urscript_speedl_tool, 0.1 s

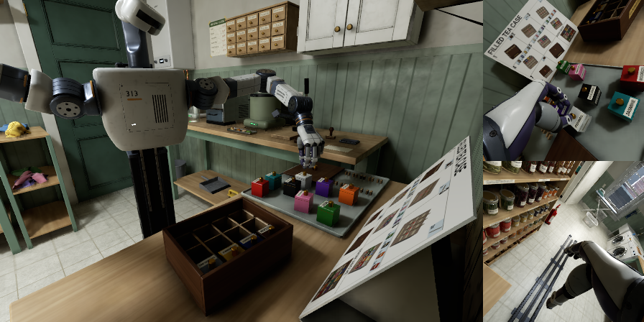R -495 21 319, 0 100 0, -57 0 -82, 96, tips 15 -12 123, 21 106 124, 4 106 125, -13 107 122, -28 104 102. L 225 272 763, 0 100 0, -20 0 98, 17, tips 15 -31 124, 24 -62 125, 6 -63 125, -10 -40 66, -21 -39 59. Base. Camera 376, 0 32 95, 100 1 0

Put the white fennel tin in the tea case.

speedl(in_tool([0.000, 0.000, 0.000, 0.00, 0.00, 0.00]), a=5) # right
rq_move(0) # right
set_thumb([0.000, 0.000, 0.000]) # right
set_index([0.000, 0.000, 0.000]) # right
set_middle([0.000, 0.000, 0.000]) # right
set_ring([0.000, 0.000, 0.000]) # right
set_little([0.000, 0.000, 0.000]) # right
speedl(in_tool([-0.010, 0.011, 0.010, 0.00, 0.00, 0.00]), a=5) # left
rq_move(211) # left
set_thumb([0.000, 0.000, 0.000]) # left
set_index([0.000, 0.000, 0.000]) # left
set_middle([0.000, 0.000, 0.000]) # left
set_ring([0.000, 0.000, 0.000]) # left
set_little([0.000, 0.000, 0.000]) # left
set_base([0.000, 0.000, 0.00])
